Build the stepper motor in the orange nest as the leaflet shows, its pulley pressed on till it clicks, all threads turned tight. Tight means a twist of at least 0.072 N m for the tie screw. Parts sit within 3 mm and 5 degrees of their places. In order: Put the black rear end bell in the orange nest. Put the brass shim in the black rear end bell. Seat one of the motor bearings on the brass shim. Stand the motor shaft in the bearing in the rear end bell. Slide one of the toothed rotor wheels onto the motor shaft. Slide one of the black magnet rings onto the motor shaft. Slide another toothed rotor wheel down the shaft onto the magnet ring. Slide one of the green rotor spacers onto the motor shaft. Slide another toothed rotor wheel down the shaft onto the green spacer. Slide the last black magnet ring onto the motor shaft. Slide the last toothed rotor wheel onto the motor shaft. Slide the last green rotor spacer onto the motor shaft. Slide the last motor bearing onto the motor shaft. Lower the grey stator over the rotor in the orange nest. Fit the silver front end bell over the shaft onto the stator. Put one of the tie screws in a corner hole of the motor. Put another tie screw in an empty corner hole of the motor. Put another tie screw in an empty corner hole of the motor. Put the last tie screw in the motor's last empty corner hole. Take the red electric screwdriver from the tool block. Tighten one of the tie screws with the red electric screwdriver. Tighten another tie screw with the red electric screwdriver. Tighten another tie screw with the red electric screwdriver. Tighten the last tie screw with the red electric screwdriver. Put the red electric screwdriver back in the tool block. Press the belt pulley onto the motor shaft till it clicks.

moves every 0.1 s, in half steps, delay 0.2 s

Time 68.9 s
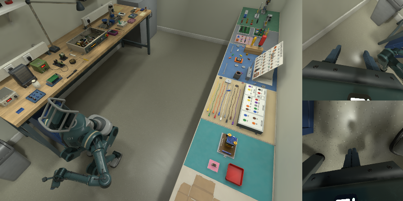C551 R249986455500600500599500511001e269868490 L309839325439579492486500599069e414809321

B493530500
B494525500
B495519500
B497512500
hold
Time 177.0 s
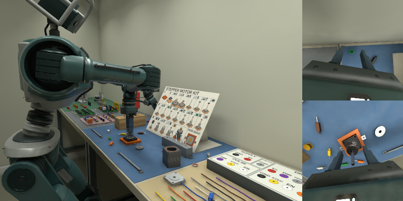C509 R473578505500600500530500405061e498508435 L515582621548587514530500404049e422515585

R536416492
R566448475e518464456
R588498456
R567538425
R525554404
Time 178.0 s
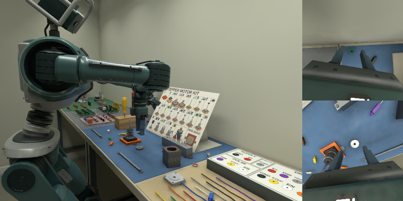C509 R488575484501600500530500405061e504507410 L515582621548587514530500404049e422515585

hold
R500500500
hold
hold
R500514503500500500488e499502504
R502528504e497510510
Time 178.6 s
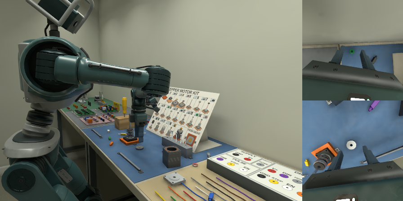C509 R487582480500600500530500405061e504510409 L515582621548587514530500404049e422515585

R502544504e496522509
R502552504e494528511
R500544503e496520509
R500528503e496514505
hold
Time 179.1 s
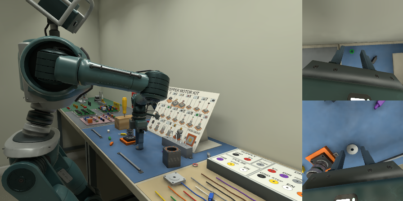C509 R487590481500600500530500405049e503513411 L515582621548587514530500404049e422515585

R500504500
hold
hold
R500500500500500500483
hold
hold
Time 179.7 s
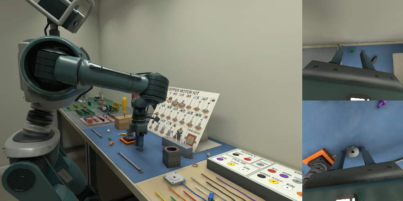C509 R487593481500600500530500405049e503515412 L515582621548587514530500404049e422515585

hold
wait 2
R500494500
R500482500
R502460501
R499432504
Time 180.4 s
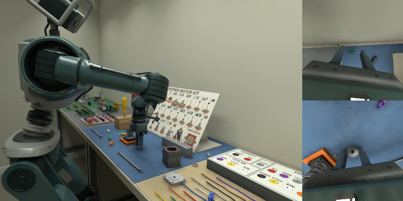C509 R487593481500600500530500405036e503515411 L515582621548587514530500404049e422515585

R492408514
R484394531e505444524
R475394546e499442547
R467400560
R462406567
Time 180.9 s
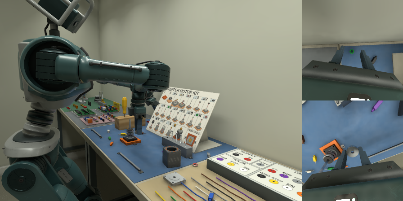C509 R485572486500600500530500405036e504506413 L515582621548587514530500404049e422515585

R463406569
R465422563
R468450556
R477482540501502498500
R488508519
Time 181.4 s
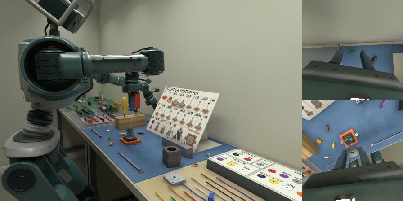C509 R476550500500600499530500405036e501494429 L515582621548587514530500404049e422515585

R498518503
hold
hold
hold
R502500501
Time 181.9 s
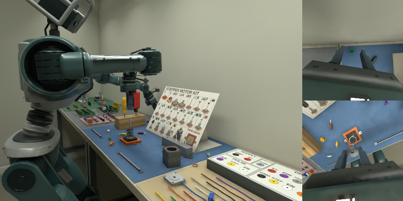C509 R473550505500600500529500404036e499494435 L515582621548587514530500404049e422515585

hold
hold
hold
R498516499 L501514498502500501481
R498536499e501514498 L502528497
R500552497 L504546495500500500500
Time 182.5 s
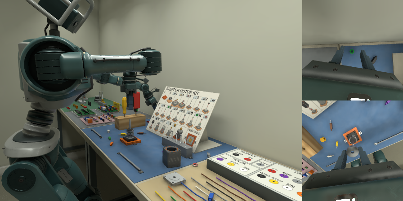C509 R474550506500600500529500404036e499494435 L515582621548587514530500404048e422515585

R500556497 L504550498
R500546497 L503542500
R501532498 L503526500
R501530498 L500512500
R500540500
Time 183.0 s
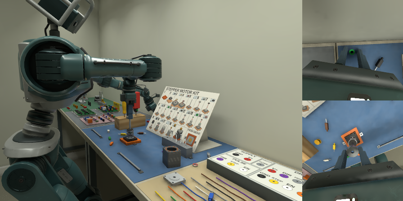C509 R473563505500600500529500404036e499500435 L516593620548587515530500405030e426520582

R500552500
R500556500500498500500e495526506
R498544499e496516505
R498526499
R500510500
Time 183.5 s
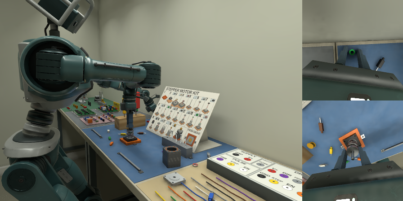C509 R474574505500600500530500405036e498506435 L516594620548587515530500405030e426521581

hold
hold
hold
R499502502500500500513 L500500500500500500483
hold
hold
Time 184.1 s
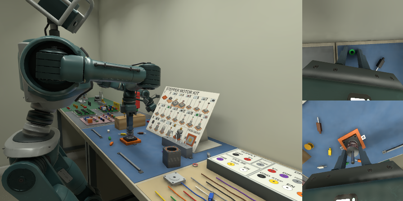C509 R474576505500600500530500405036e498507435 L516594620548587515530500405030e426521581

hold
hold
hold
R501492498 L500494500
R501476498 L500482500
R504448498 L500456500
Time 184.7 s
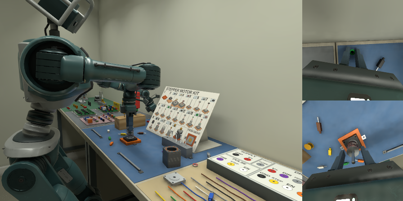C509 R473577505500600500530500405049e498507436 L516594620548587515530500405017e426521581

R509418492 L500426497
R526410475500502500500 L498398493
R550426450500506500500 L495382486e466444525
R572458431499510502500 L494378475e462444521
R583496420499510502500 L489382462e461448518
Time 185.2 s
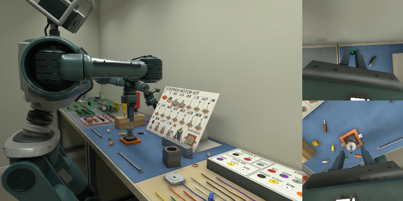C509 R476562503500600500530500404049e500500432 L516580620548587515530500405017e421514585

R588520416500510500500 L482396444500514500500
R589528415500510500500e510508404 L477416425500540500500
R591528413500510500500e503506410 L471440403499560502500
R588530413500510500500e498506416 L465464383499566502500
R588532413497508500500 L462482374500564500500
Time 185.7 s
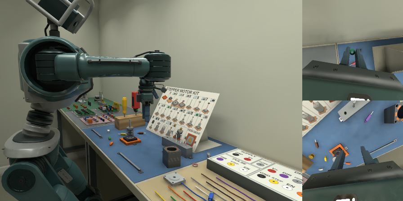C509 R497560483500600500521500402049e505498408 L512551608549586510518501402017e410502590

R589528415498508499500 L460488370498560499500
R589526415500510500500 L458490370497558500500
R589528415500510500500 L456492369499558502500
R588528416500510500500 L456492369499558502500
R588528416500510500500e489508464 L456492369499560502500
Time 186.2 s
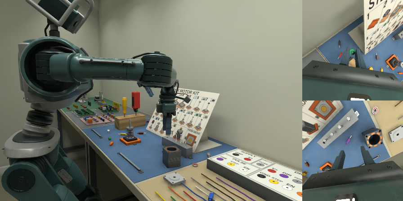C509 R520567460500600500513500401049e503501388 L501545577547586483465501406017e401501592

R581534423498508499500e492506477 L455492371497560500500
R564548438498506499500 L455492371497558500500
R540552460500504500500 L454492372500556500500e530496497
R519540484 L454490372500556500500
R504526498 L454490375500558500500
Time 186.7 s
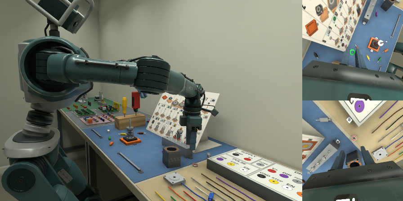C509 R542576440500600500505500400049e500505380 L489543544532587462423500436017e402502592

R499512502 L453492379499558502500
L458506393499554502500
L463526409499546502500
L474554435498532499500
L486576459498516499500e524524488
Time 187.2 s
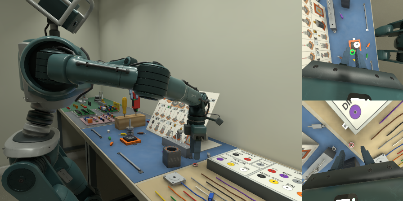C509 R544582438500600500504500400049e500507380 L477541513509587451402500481017e416502589

L493576480e510522493
L498554493e504518495
L498530499e500512497
L499512502e498506499
hold
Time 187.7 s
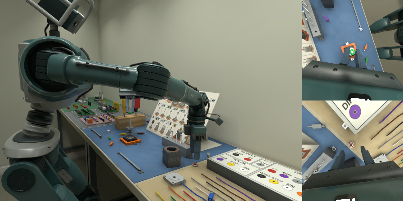C509 R544582438500600500504500400049e500508380 L473557503502586450400500496017e422508586

hold
hold
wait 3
L500512500
L500524500
L499528502
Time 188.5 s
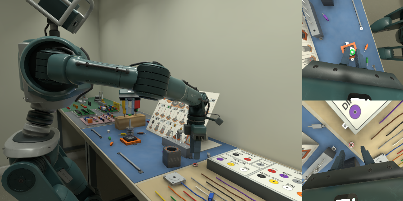C509 R544582438500600500504500400049e500508380 L473558503502586450400500496017e421509586

L499522502
hold
L500504500
hold
hold
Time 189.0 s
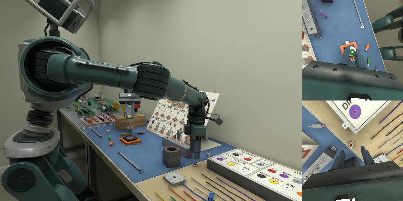C509 R544582438500600500504500400049e500507380 L473563503502586450400500496017e421511586

R503512502500500500485 L498516499
R505528504 L498532499
R505544506 L500546500502500501500
R506548505 L499552502
R505540504 L501538498
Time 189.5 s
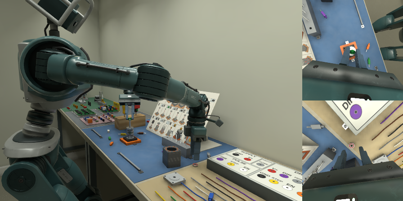C509 R544585439500600500505500400035e500509381 L473565503503586449400501496017e421512586

R502526501 L500522500
L500510500
hold
R500500500
hold
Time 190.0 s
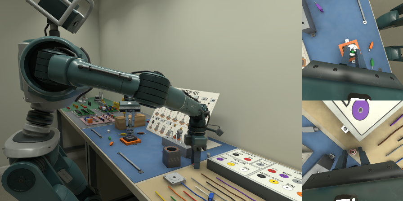C509 R545593439500600500504500400034e500513384 L473574503502587450400500496017e421516585

R500500500500500500482 L500502500500500500540
L500502500500500500540
L500502500500500500540
L500500500500500500534
hold
hold
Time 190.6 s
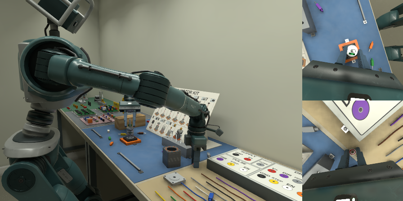C509 R545593439500600500504500400022e500513384 L473574503502587450400500496035e421516585

hold
hold
L500498500
R500488500 L500484500
R499472502 L500464503
R495442506 L501436518503496500500
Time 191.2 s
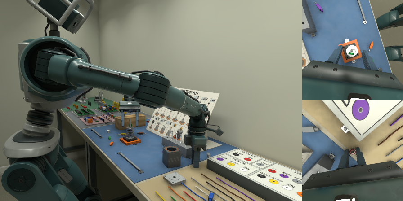C509 R545593439500600500504500400021e500513384 L473574503502587450400500496060e421516585

R485420516e503460490 L503416540506494502500
R458418539500498500500e505454496 L505416574513486502500
R433434562500492500500 L504430601522476504500e456448519
R417450577500490500500 L505440616524472505500
R413456582500490500500 L505440619524474505500
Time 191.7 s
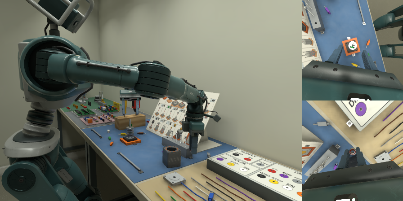C509 R541578443500600501505501400021e501506382 L474558511504589455400500491060e417508588

R410464583499492502500 L505442619524474505500
R412462584499490502500 L505442619524474508500
R413462582500490500500 L504442621523474510500
R413462582500490500500e509480567 L504440621523474510500
R413462582500492500500e507480573 L502440620523474510500
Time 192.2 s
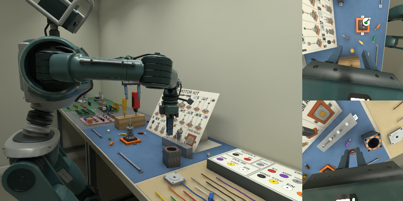C509 R521568462500600500512500401021e503501391 L475544538508596474405500469060e405499591

R412462584502492501500e501480581 L502446617523476512500e500484500
R412462584502490501500 L500468603519478512500e507482498
R412462584500490500500 L501494581516482509500
R413462582500490500500 L501514548512490504500
R414466581500492500500 L501524518
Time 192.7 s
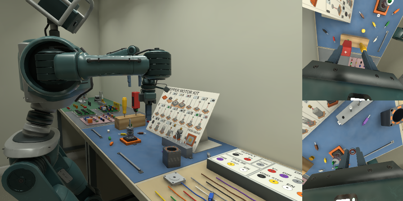C509 R498558483500600500521500402021e504496411 L475529569503600494414499449060e404494591

R427484570502492501500 L500518503
R441508555502494501500 L500508500500500500500
R466524532
R486526512
R500518500 L501500498
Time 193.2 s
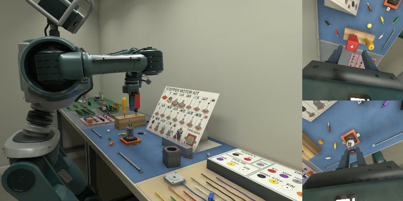C509 R475552504500600500529500404021e499494433 L475532577500600500417500444060e404494591

R501508498
hold
hold
hold
hold
hold
